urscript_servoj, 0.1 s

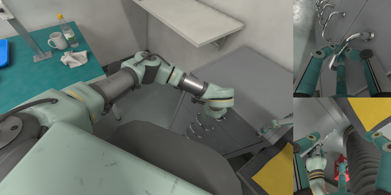R joints 96 66 -88 125 -123 116 36, 386 -313 951, 0 0 -100, -97 25 0, 100, tips 0 -58 147, 50 29 147, -50 29 147. L joints 73 -3 -100 84 -149 80 98, 498 -153 756, 32 -21 -92, 87 46 19, 0, tips 0 4 144, 8 -3 145, -2 -5 143. Torso joints 320. Base. Camera 91 27 1342, 51 23 -83, 41 -91 0
servoj([1.6751, 1.1437, -1.5324, 2.1891, -2.1403, 2.0286, 0.6234]) # right
rq_move(75) # right
set_thumb([0.000, -0.058, 0.147]) # right
set_index([0.050, 0.029, 0.147]) # right
set_middle([-0.050, 0.029, 0.147]) # right
servoj([1.2807, -0.0469, -1.7429, 1.4635, -2.5984, 1.3974, 1.7153]) # left
rq_move(255) # left
set_thumb([0.000, 0.004, 0.144]) # left
set_index([0.008, -0.003, 0.145]) # left
set_middle([-0.002, -0.005, 0.143]) # left
set_torso([0.320])
set_base([0.000, 0.000, 0.0000])

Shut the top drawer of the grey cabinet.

set_index([0.050, 0.030, 0.146]) # right
servoj([1.2835, -0.0481, -1.7412, 1.4618, -2.5966, 1.3986, 1.7131]) # left
rq_move(212) # left
set_thumb([0.000, -0.007, 0.136]) # left
set_index([-0.008, 0.005, 0.130]) # left
set_middle([0.010, 0.005, 0.131]) # left
set_base([0.000, 0.000, 0.0004])
